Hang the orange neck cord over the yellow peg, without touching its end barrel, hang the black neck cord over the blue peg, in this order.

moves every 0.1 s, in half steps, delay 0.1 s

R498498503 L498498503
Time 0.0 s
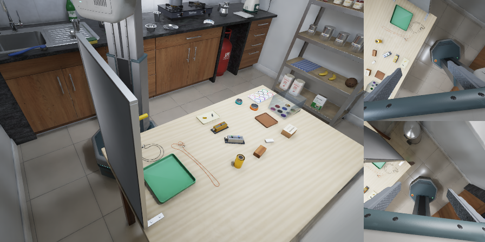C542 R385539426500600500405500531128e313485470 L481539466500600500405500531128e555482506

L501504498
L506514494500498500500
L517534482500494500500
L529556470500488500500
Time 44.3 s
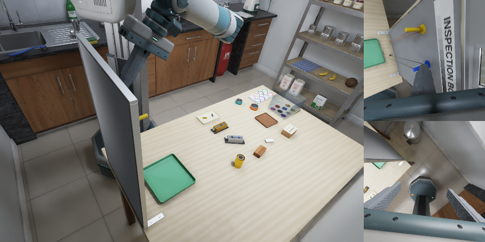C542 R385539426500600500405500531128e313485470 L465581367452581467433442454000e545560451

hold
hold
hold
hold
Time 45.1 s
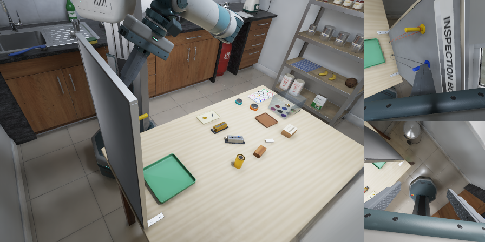C542 R385539426500600500405500531128e313485470 L465581367452581467433442454000e545560451

hold
hold
hold
hold
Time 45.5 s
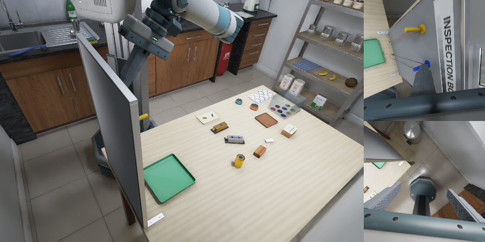C542 R385539426500600500405500531128e313485470 L465581367452581467433442454000e545560451

hold
hold
hold
hold
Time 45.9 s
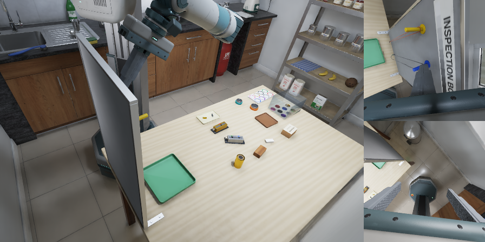C542 R385539426500600500405500531128e313485470 L465581367452581467433442454000e545560451

hold
hold
hold
hold
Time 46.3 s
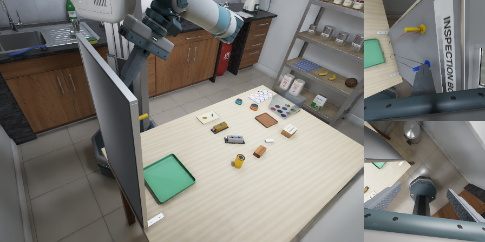C542 R385539426500600500405500531128e313485470 L465581367452581467433442454000e545560451

hold
hold
L498496503500500500513
hold
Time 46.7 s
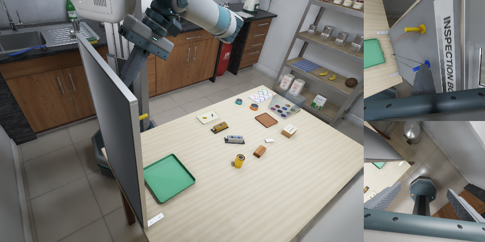C542 R385539426500600500405500531128e313485470 L465581367452582467433442454002e545560451

hold
hold
hold
L503496506
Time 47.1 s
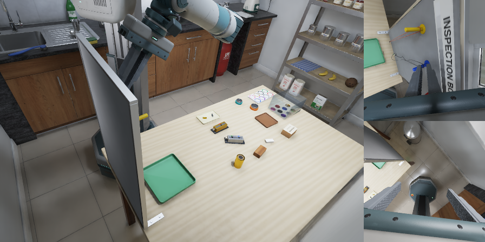C542 R385539426500600500405500531128e313485470 L465581367452582468433442454013e545560451

L508494509
L520488518
L529482526
L544474536
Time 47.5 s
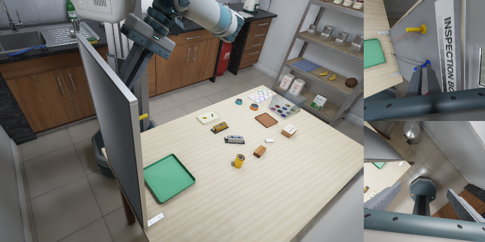C542 R384539426500600500405500531128e313485470 L467580368452581468433442454013e548558454

L558470544501500498538
L570468554
L578468561
L578468561
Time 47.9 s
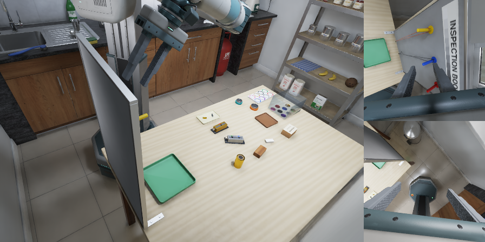C542 R385539426500600500405500531128e313485470 L480575376453582467433443453051e557549464

L572472560
L557478549
L540484534
L523490520
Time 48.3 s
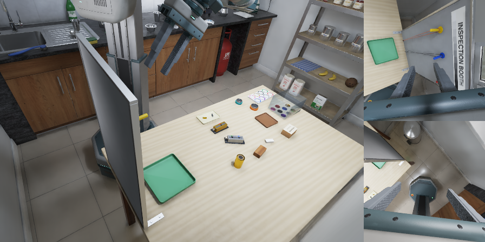C542 R385539426500600500405500531128e313485470 L491572384453582467433443454051e564535478

hold
hold
hold
hold
